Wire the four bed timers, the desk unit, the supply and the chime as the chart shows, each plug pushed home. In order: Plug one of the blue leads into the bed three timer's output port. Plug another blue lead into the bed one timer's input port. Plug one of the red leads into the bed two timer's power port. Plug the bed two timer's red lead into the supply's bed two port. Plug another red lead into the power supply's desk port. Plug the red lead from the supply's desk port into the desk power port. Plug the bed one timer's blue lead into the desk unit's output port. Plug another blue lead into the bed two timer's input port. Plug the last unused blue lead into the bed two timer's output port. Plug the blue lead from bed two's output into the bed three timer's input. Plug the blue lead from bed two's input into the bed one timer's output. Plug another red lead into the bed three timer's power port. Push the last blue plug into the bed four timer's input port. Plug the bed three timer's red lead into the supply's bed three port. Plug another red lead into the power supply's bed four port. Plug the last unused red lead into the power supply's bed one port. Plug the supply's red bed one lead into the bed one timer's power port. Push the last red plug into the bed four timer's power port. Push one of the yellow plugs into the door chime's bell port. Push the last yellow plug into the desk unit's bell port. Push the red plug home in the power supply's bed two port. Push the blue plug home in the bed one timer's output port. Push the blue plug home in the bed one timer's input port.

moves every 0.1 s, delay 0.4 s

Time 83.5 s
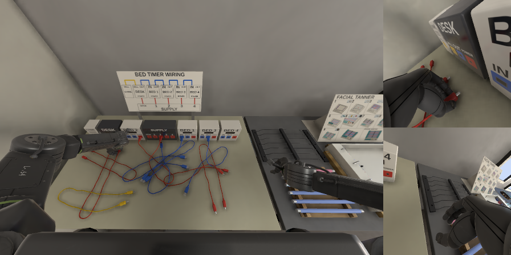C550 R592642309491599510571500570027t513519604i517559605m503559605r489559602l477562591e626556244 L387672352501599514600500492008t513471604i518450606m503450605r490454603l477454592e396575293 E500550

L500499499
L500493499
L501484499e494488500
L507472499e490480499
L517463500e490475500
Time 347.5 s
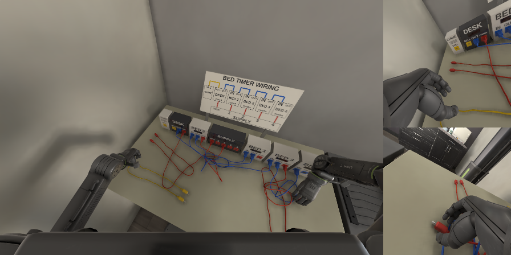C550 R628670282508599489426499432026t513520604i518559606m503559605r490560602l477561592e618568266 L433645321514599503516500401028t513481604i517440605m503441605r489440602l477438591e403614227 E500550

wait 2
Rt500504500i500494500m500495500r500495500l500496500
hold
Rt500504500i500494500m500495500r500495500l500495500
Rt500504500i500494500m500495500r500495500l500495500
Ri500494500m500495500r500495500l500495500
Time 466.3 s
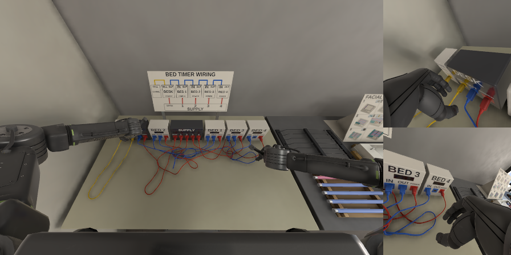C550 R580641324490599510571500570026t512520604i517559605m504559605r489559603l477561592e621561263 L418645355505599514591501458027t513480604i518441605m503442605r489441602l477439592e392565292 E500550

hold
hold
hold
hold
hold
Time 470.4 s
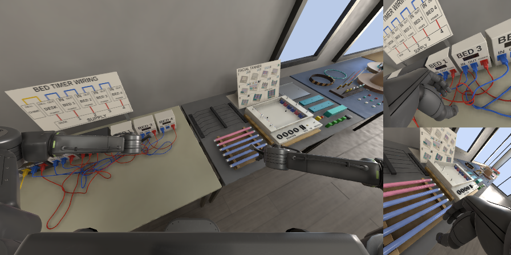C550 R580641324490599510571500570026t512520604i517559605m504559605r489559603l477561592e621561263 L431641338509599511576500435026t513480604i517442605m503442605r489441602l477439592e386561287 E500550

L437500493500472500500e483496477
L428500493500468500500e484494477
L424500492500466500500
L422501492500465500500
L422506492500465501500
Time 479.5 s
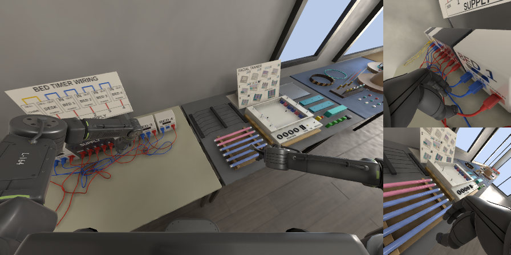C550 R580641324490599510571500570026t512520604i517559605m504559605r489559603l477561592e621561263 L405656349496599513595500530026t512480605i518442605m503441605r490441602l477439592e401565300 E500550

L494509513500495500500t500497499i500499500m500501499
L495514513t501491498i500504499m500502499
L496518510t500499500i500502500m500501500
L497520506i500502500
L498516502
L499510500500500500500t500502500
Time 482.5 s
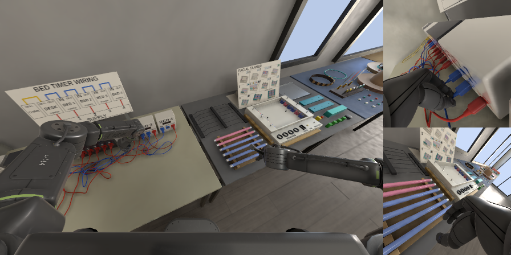C550 R580641324490599510571500570026t512520604i517559605m504559605r489559603l477561592e621561263 L403664354495599513594500535000t513468606i518455606m503457607r490461602l477460592e408573302 E500550

Lm501508496
hold
hold
L500498502t500477490
L500497503i494512495
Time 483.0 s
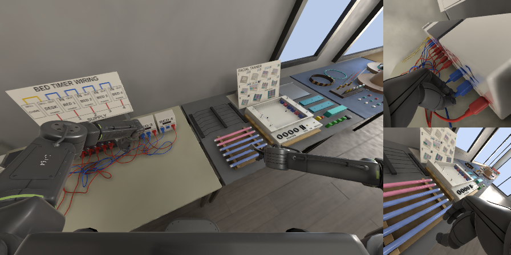C550 R580641324490599510571500570026t512520604i517559605m504559605r489559603l477561592e621561264 L403665354495599513594500535000t515466605i522459605m504458606r490462602l477461592e408573302 E500550

L499496505
L498497507
L497497508m499507496
L497497510
L496498511
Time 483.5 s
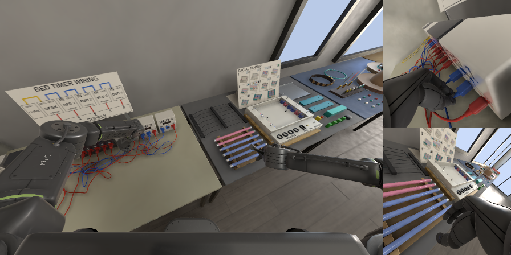C550 R580641324490599510571500570026t512520604i517559605m504559605r489559603l477561592e621561263 L402664354495599512594500535000t514465605i521458605m505459606r490462602l477461592e408573302 E500550

L496499512i497513494
L497499511
hold
Li500515494
Lt507481492
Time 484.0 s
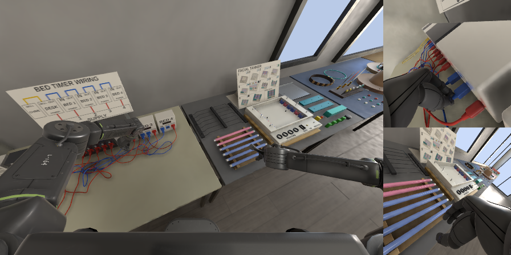C550 R580641324490599510571500570026t512520604i517559605m504559605r489559603l477561592e621561264 L401664356495599512594500535000t511464605i519458606m503459606r490462602l477461592e409574303 E500550

hold
hold
hold
L502498501t507482492l500499500
L504498495t506491496i497508497m501504497r499495501l498495501
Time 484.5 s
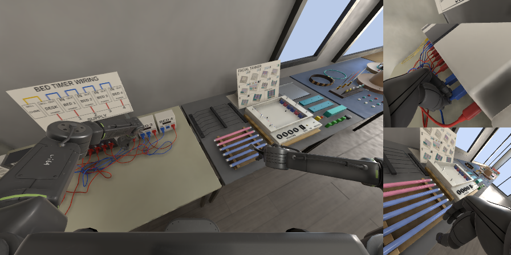C550 R580641324490599510571500570026t512520604i517559605m504559605r489559603l477561592e621561264 L401664357495599512594500535000t507461603i520456606m502456607r490462602l477461592e411575304 E500550

L504498494t505507500i498497499m500494498r499488501l498488501
Lt505518501i499486500m501490498r499481501l499482501
L502497497t504521501i500485499m500485499r500486500l501482500
L501496498t505519501i499485499m501488500r501493499l502489499
L500494498t501508500i499494499r501495499e500494502
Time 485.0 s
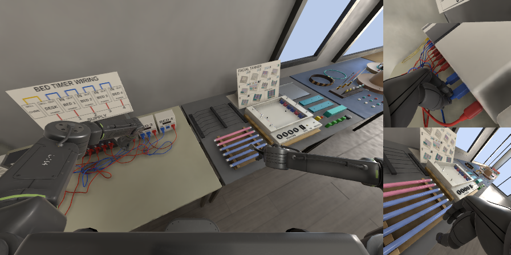C550 R580641324490599510571500570026t512520604i517559605m504559605r489559603l477561592e621561264 L402664356495599512594500535000t508461603i520456606m502456607r489460603l476458592e410574303 E500550

L499490497t500501500i499499500
L499485496500501500500m500500501
L499478493500504500500m500501500r500498500
L500468483500512500500
L499459470500521500500
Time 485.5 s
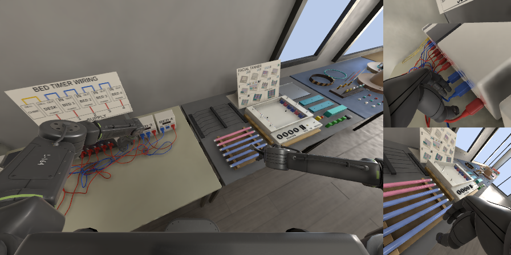C550 R580641324490599510571500570026t512520604i517559605m504559605r489559603l477561592e621561263 L402663355495599513594500535030t513482604i518440605m503440605r490443602l477439592e408572302 E500550

L499454453500534500500e443455460
L499455438500544500500e438458445
L501466428499551499500e436473427
L503480424499554498500e439493410
L505490427499553498500e448508400
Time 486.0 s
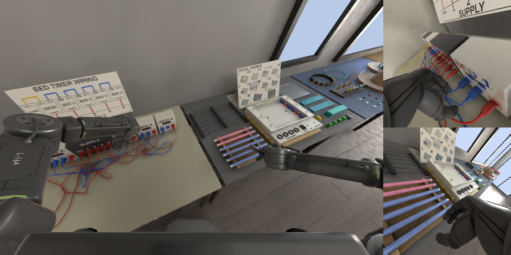C550 R580641323490599510571500570026t512520604i517559605m504559605r489559603l477561592e621561263 L402652349497599514598501521027t513481604i518441605m503441605r490440602l477439592e399563299 E500550

L504495433500549499500e460510399
L503496447501540500500e475507415
L501497461501529501500
L500497477501517501500
hold
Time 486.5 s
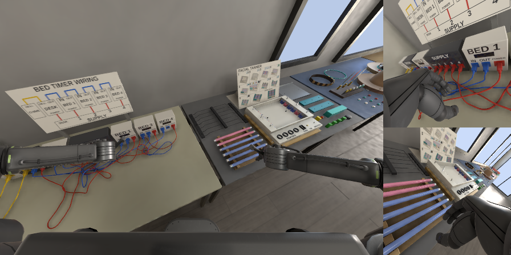C550 R580641324490599510571500570026t512520604i517559605m504559605r489559603l477561592e621561263 L403642323507599511589499455027t513481604i518441605m504441605r490440602l477439592e375555271 E500550

hold
L500500498
hold
hold
hold
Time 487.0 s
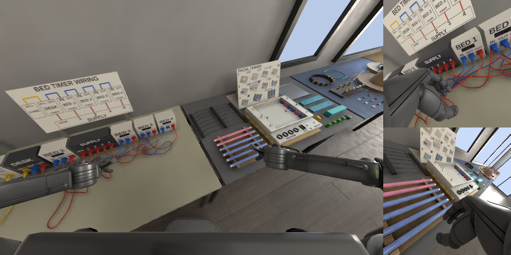C550 R580641324490599510571500570026t512520604i517559605m504559605r489559603l477561592e621561264 L403641311509599510571500429027t513481604i518441605m504441605r490440602l477439592e368556248 E500550

hold
L499499504500496500500
L498499510500491500500
L496499521500481500500
L494500531500472500500
L492500541500463500500
L492501546500458500500e524503568
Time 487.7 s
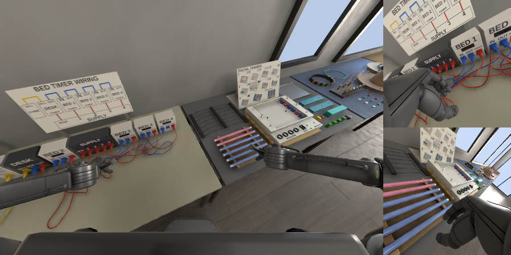C550 R580641324490599510571500570026t512520604i517559605m504559605r489559603l477561592e621561264 L403641311510599510571500430027t513481604i518441605m504441605r490440602l477439592e368556248 E500550

L492506549500454500500e532498575
L492513550500454501500e541497578
L492524549500455501500e546507571
L492533546500459501500e548519560
L495535535500467501500e543526544
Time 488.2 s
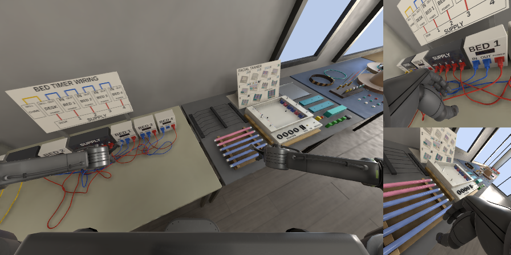C550 R580641324490599510571500570026t512520604i517559605m504559605r489559603l477561592e621561264 L400642323506599512592499460027t513481604i518441605m503441605r490440602l477439592e373558265 E500550

L497530525501476500500e535524531
L499519513501486500500
hold
hold
hold
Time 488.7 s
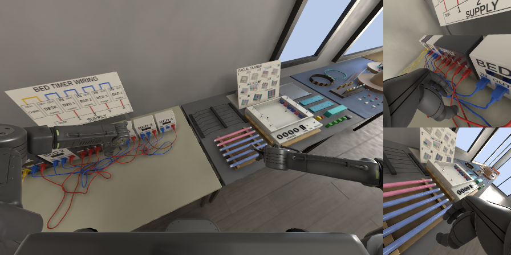C550 R580641324490599510571500570026t512520604i517559605m504559605r489559603l477561592e621561263 L397651341498599513598500517027t513481604i518441605m503441605r490440602l477439592e389562290 E500550

hold
hold
hold
L497501504500497500500t500498500i500503500m500503500r500503500l500503500
L495503509500494500500t500496500i500505500m500504500r500505500l500504500
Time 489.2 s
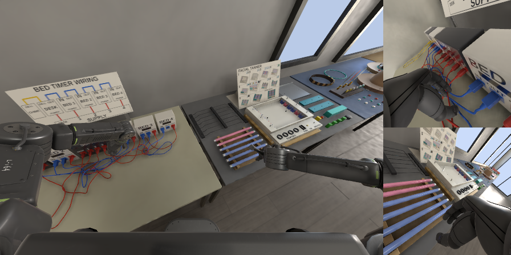C550 R580641324490599510571500570026t512520604i517559605m504559605r489559603l477561592e621561263 L397657345496599513596500529027t513481604i518441605m503441605r490440602l477439592e394566294 E500550

L494509513t500496500i500504500
L494514513t500495499i500502499m500501499
L495518511t500499500i500501500m500501500
L496520507t500497500i500503500m500501500
L498516503t500491498i500506499m500503500
L499511499t499500500i500499500m500500501
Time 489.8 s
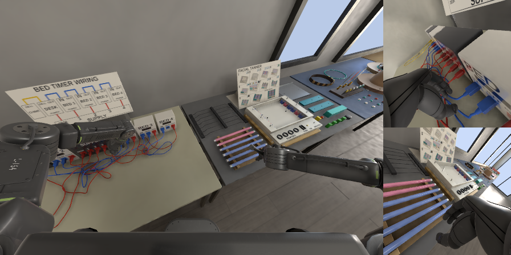C550 R580641324490599510571500570026t512520604i517559605m504559605r489559603l477561592e621561263 L395658348496599513594500534020t513477604i518445605m504445605r490445602l477443592e397567296 E500550

Lm500499500
Li500496501
Lt500503501m500498500
hold
hold
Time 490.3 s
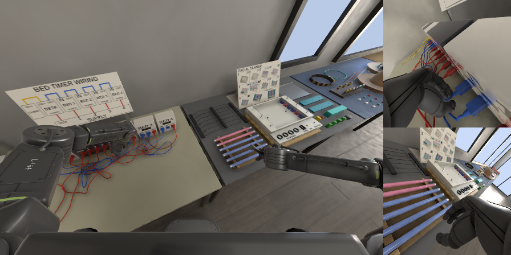C550 R580641324490599510571500570026t512520604i517559605m504559605r489559603l477561592e621561263 L394665350496599513594500534012t513472603i518448605m504447605r490445602l477443592e401573298 E500550

L500499499t500495500i500506500m500504501r500505500l500505500
hold
Lt500495500i500506500m500505500r500505500l500505500
Lt500495500i500507500m500506500r500505500l500506500
Lt500496500i500506500m500506500r500505500l500505500
Lt500495500i500507499m500506499r500505500l500506500
Lt500495500i500507498m500507499r500506500l500506500
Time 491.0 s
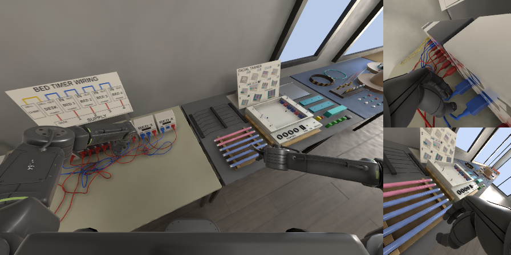C550 R580641324490599510571500570026t512520604i517559605m504559605r489559603l477561592e621561263 L394665350496599513594500534012t512473604i518449606m504447606r490448602l477446592e402573298 E500550

Lt500494500i500506498m500507499r500505500l500506500
Lt500493500m500507499r500506500l500506500
Lt500498499i499506498m500508498
Lt501491497i499504499m500505498
Lt501481494i498510496m501508496
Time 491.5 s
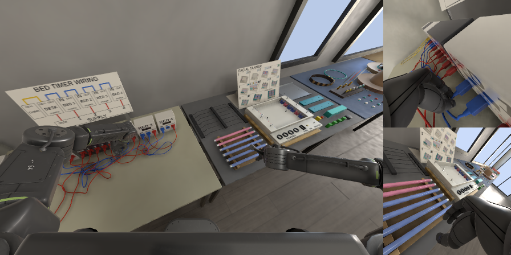C550 R580641324490599510571500570026t512520604i517559605m504559605r489559603l477561592e621561263 L394665350496599513594500534002t512469605i518456606m503453606r489456602l477454592e402573298 E500550

Lt503473491i498513495m501509496
Lt503473490i498514494m501510495
hold
hold
Lt502474490m500510496
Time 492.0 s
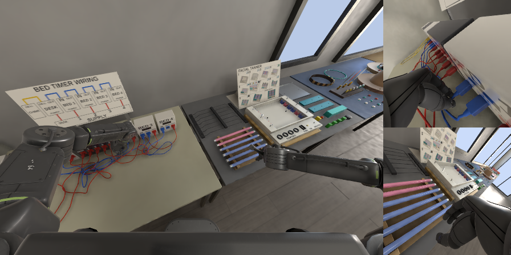C550 R580641324490599510571500570026t512520604i517559605m504559605r489559603l477561592e621561263 L394665350496599513594500534000t512467606i518457606m503456607r489461603l477460592e402573298 E500550

Lt501474489
L500499502m501508496
L500497502t502473489
L499496503
L499496505
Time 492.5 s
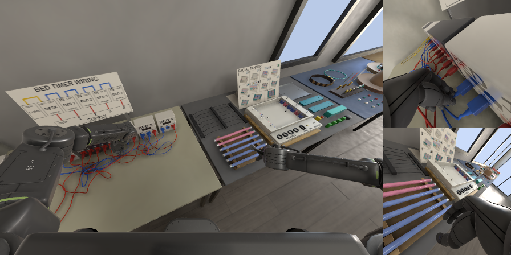C550 R580641324490599510571500570026t512520604i517559605m504559605r489559603l477561592e621561264 L394665350496599513594500534000t514466606i523457606m504458606r490462602l477460592e402573298 E500550

L498497508
L497497510
L496497512
L496498513
L496498513
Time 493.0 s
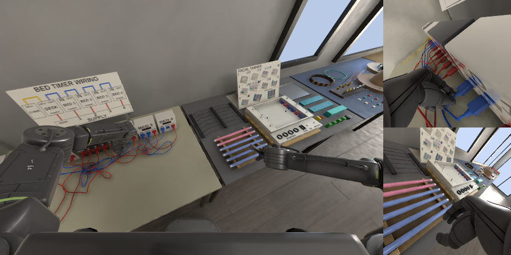C550 R580641324490599510571500570026t512520604i517559605m504559605r489559603l477561592e621561264 L394665351496599512594500534000t514466606i523458606m503461606r490462602l477460592e402573298 E500550

hold
Lt504477490
hold
hold
L502497504
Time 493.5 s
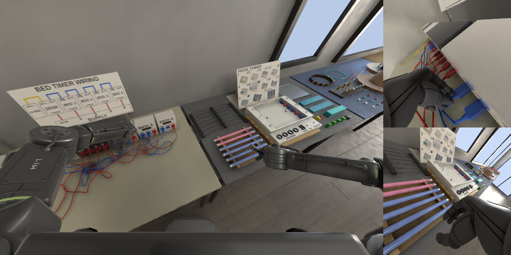C550 R580641325490599510571500570026t512520604i517559605m504559605r489559603l477561592e621561265 L393665353496599512594500535000t511462605i522458605m503460606r490462602l477460592e403574300 E500550

L504497499t503486495i495506497m501501498r499495501l499496500
L504497498t502505499i496494500m500491500r499488501l498488501
Lt502515500i496484501m500486500r500482500l499481500
Lt503518500i498488499m500484500r500486499l500484500
L501495499t503522500i499487499m501485499r501493499l501491499
L500494497t500511499i499494499m501492499r501494500l501495499
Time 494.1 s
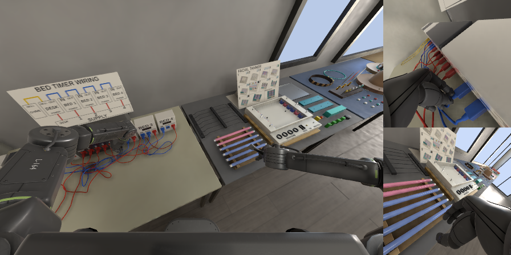C550 R580641324490599510571500570026t512520604i517559605m504559605r489559603l477561592e621561265 L393665353496599512594500535000t511462605i522457606m503459606r489461603l476460592e403574299 E500550

L500490497t499504500i500497500m501498500l501497499
L500485497500501500500r500497500
L501478494500503500500l501499500e488482497
L503468485500512501500
L505459472500522500500
